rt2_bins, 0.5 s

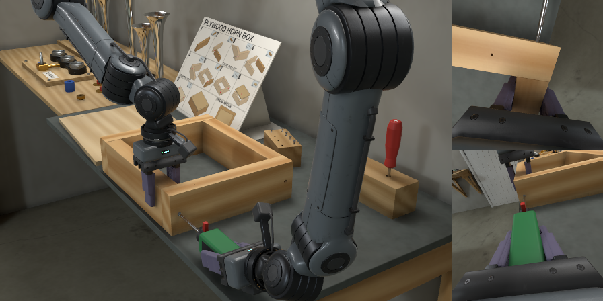R -27 -162 37, 14 93 -34, 99 -16 -2, 46. L 10 63 52, 0 0 -100, -99 16 0, 42. Base. Camera -596 -820 612, 61 69 -40, 75 -66 0

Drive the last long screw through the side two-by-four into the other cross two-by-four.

0 128 128 128 128 128 128 156 128 128 128 128 127 129 94 128 128 128
